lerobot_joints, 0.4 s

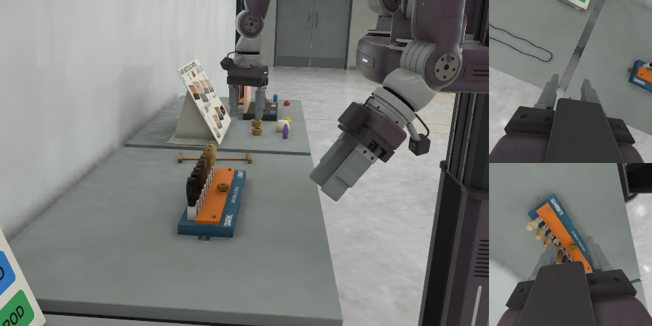R joints -14 38 23 102 0 16 124, 415 -100 213, 0 0 -100, -94 34 0, 60. L joints 77 43 18 126 -56 -42 -8, 254 486 233, 60 15 -78, 26 -97 1, 46. Torso joints 895. Base. Camera 327 1191 474, 7 -95 -29, -100 -8 3
{"right_j1.pos": -13.8, "right_j2.pos": 38.4, "right_j3.pos": 23.1, "right_j4.pos": 102.2, "right_j5.pos": 0.4, "right_j6.pos": 16.1, "right_j7.pos": 123.5, "right_grip.pos": 64, "left_j1.pos": 77.2, "left_j2.pos": 42.8, "left_j3.pos": 17.6, "left_j4.pos": 126.0, "left_j5.pos": -56.2, "left_j6.pos": -41.6, "left_j7.pos": -8.0, "left_grip.pos": 49, "t1.pos": 894.6, "forward.pos": 0.0, "left.pos": 0.0, "turn_left.pos": 0.0}

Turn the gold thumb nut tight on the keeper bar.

{"right_j1.pos": -7.4, "right_j2.pos": 35.1, "right_j3.pos": 21.9, "right_j4.pos": 110.4, "right_j5.pos": -1.2, "right_j6.pos": 12.9, "right_j7.pos": 118.7, "right_grip.pos": 64, "left_j1.pos": 77.2, "left_j2.pos": 41.3, "left_j3.pos": 20.8, "left_j4.pos": 123.7, "left_j5.pos": -56.7, "left_j6.pos": -41.3, "left_j7.pos": -7.3, "left_grip.pos": 49, "t1.pos": 896.0, "forward.pos": 0.0, "left.pos": 0.0, "turn_left.pos": 0.0}
